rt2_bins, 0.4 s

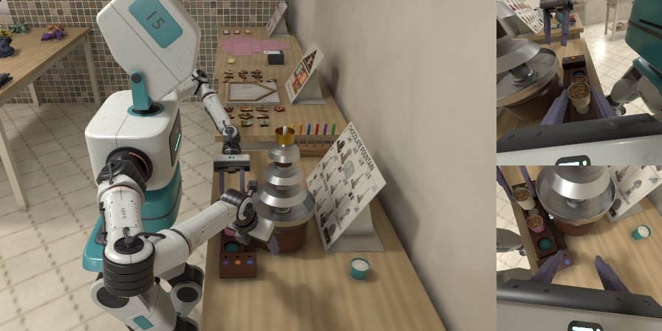R 386 -190 131, 25 43 -87, 86 -50 0, 80. L 301 76 97, 2 -86 -51, -100 -2 0, 55. Base. Camera 336 -1056 910, 1 86 -51, 100 -2 0

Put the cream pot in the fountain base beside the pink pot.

0 128 128 128 128 128 128 96 127 128 105 127 127 128 167 128 128 128
